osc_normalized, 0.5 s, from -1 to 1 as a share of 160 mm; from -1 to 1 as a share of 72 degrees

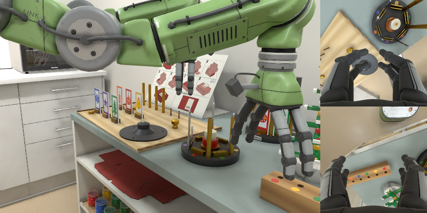R 484 -331 148, 0 0 -100, 0 100 0, 126, tips 18 -74 147, 18 74 147, -18 74 147, -18 -74 147. L 511 91 181, 0 -1 -100, -46 -89 1, 24, tips 18 20 146, 18 -20 146, -18 -20 147, -18 20 147. Base. Camera 145 -712 353, 32 91 -25, 94 -33 1

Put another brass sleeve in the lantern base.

[0.000, 0.000, 0.000, 0.000, 0.000, 0.000, -1.00, 0.000, 0.000, 0.000, 0.000, 0.000, 0.000, 0.000, 0.000, 0.000, 0.000, 0.000, 0.000, 0.067, 0.715, -0.013, 0.002, -0.005, 0.139, 0.62, 0.000, 0.000, 0.000, 0.000, 0.000, 0.000, 0.000, 0.000, 0.000, 0.000, 0.000, 0.000, 0.000, 0.000, 0.000]
